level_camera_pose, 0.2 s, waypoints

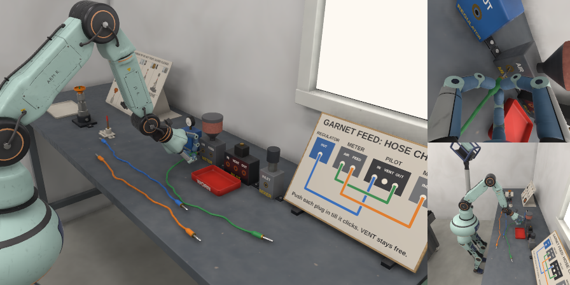R -70 640 1303, 58 67 46, 80 -37 -48, 11, tips 0 -15 132, 10 6 132, -12 7 132. Base. Camera 1533, 0 42 91, 100 0 0
R483660576558567546580463452011t500500500i500500500m500500500 B500500500

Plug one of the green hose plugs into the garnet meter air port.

R483660576558567546580463452000t500506496m507492493
